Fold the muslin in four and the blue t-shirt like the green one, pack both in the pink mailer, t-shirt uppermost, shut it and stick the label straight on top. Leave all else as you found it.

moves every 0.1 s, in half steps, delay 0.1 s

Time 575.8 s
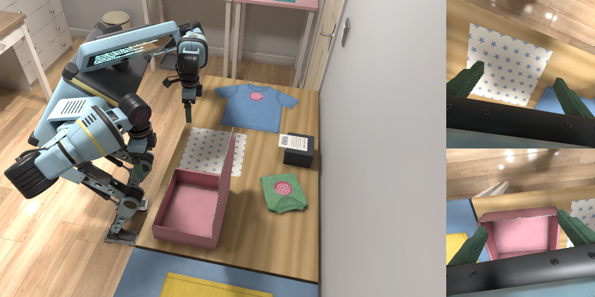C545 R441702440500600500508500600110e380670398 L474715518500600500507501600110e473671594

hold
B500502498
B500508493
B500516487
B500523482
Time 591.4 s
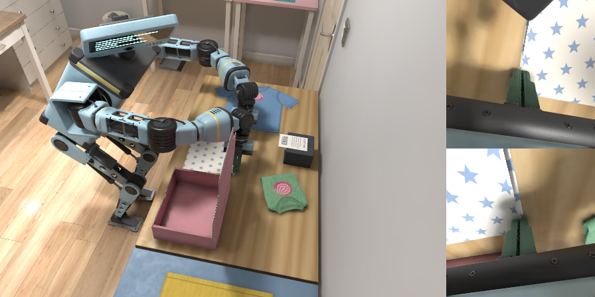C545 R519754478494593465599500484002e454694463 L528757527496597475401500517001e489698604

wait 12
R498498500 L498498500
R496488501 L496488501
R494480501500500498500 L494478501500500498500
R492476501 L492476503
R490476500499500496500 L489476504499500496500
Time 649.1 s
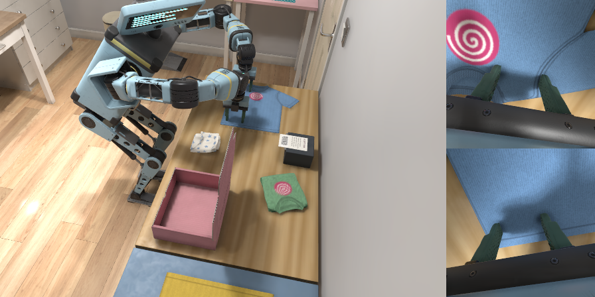C545 R521755555500600500598500480062e470679501 L533757615500600500402500520061e506692686

hold
R500510500500500500497 L500508500500500500497
hold
R500508500 L502508500500500500497
R500508500500500500497
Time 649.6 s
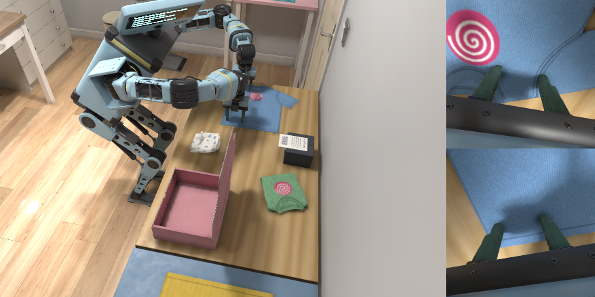C545 R521755555500600500598500480059e470679501 L533757615500600500402500520055e506692686

L502508500500500502497
R502510500500500500497
L500508500500500500497
R500508500500500500497
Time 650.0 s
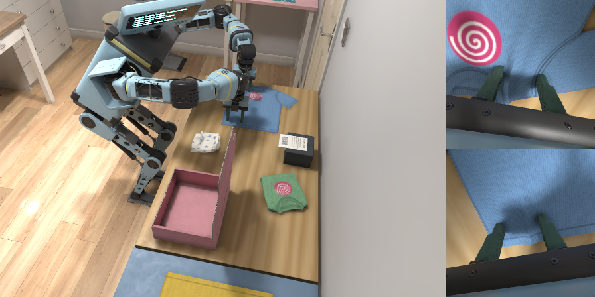C545 R521755555500600500598500480053e470679501 L533757615499600500402499520050e506692686

L500510500500500500497
R502510498500500500497
L500508500500498502497
R502508498500500500497
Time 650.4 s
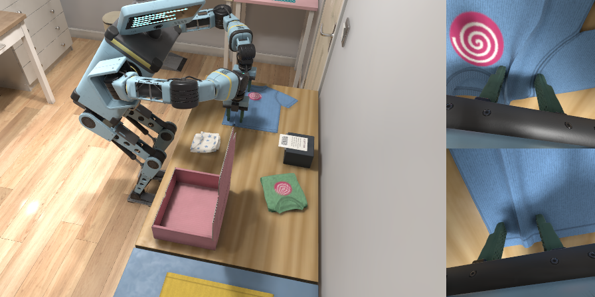C545 R521755555500600500598500481048e470679501 L533757615500600500402500519044e506692686

L502508500500500500497
R500508500500500500497 L500508502
L500508502500500500497
R500508500498500500497
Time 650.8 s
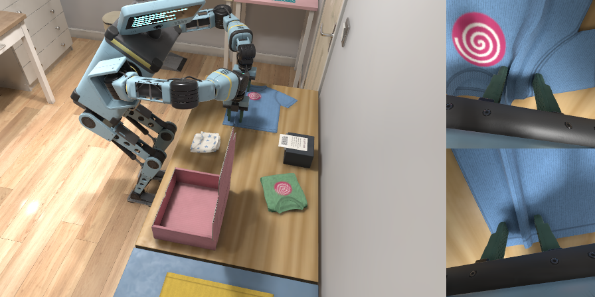C545 R521755555500600501598500480042e470679501 L533757615500600500402500519039e506692686

L500508500502500500497
R500508498500500502497
L500508502500500502497
R502508498500500500497
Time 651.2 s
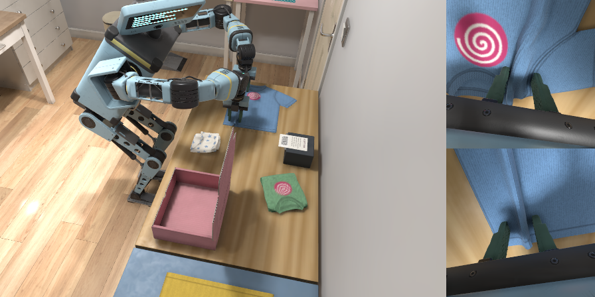C545 R521755555500600500598500481037e470679501 L533757615500600500402500519033e506692686

L502508502500500500497
R500508500500500500497
L500508500500500500497
R500508500500500500497
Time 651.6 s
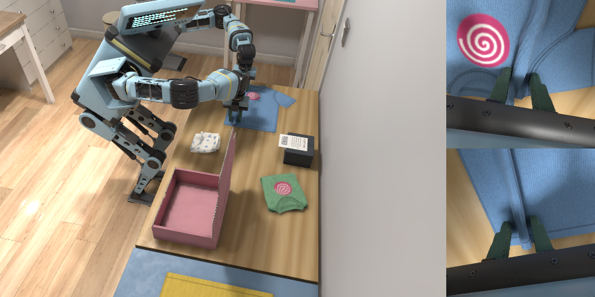C545 R521755555500600500598500481031e470679501 L533757615500600500402500519028e506692686

L500508502500500502497
R500508498500500500497
L500508500502500500497
R502508500498500502497
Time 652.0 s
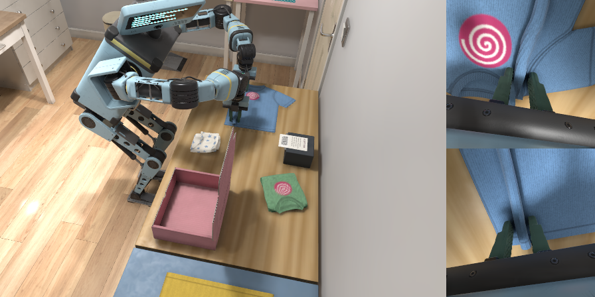C545 R521755555500600501598500481025e470679500 L533757615499600500402500519022e506692686

L500508500500500500497
R500508500500500500497
L500508502500500502497
R500510498500500500497
